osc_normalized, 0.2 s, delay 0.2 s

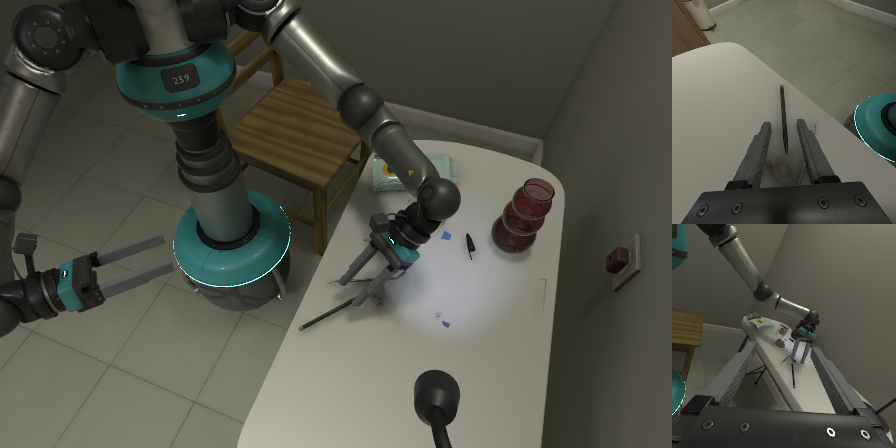R 410 -122 191, -8 99 -7, 91 10 40, 80. L 524 159 51, 8 -69 -72, -99 -10 0, 37. Camera 846 -20 767, -53 24 -81, 41 91 0

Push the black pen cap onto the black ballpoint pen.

[0.000, 0.000, 0.000, 0.000, 0.000, 0.000, -1.00, 0.003, 0.000, 0.003, 0.000, 0.000, 0.000, 0.01]
